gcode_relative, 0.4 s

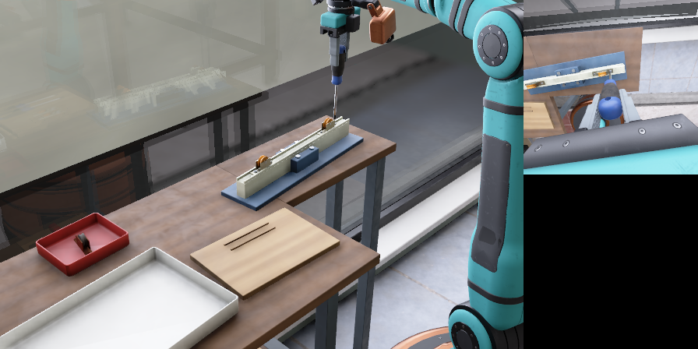R 670 -113 240, -1 0 -100, 28 -96 0, 31. Camera -470 968 817, 70 -51 -50, -60 -80 -1

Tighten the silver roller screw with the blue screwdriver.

G91 G1 X3.7 Y-3.2 Z-1.0 A0.4 B0.0 C45.6 S21.6
